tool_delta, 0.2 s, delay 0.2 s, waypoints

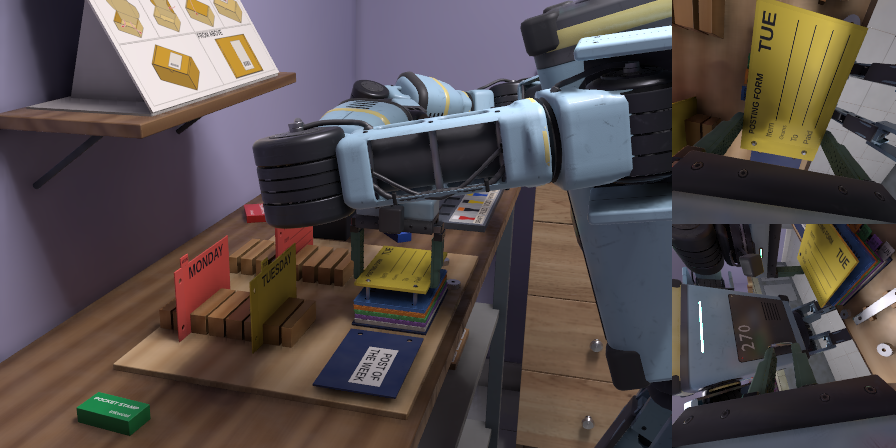R 156 306 1280, 48 32 -82, -28 94 21, 22. L 87 426 1075, 0 100 0, 95 0 -32, 104. Base. Camera 1357, 0 31 95, 100 0 0

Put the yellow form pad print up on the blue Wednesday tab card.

R500498503489495496548 L499500518499500499490 B500500500
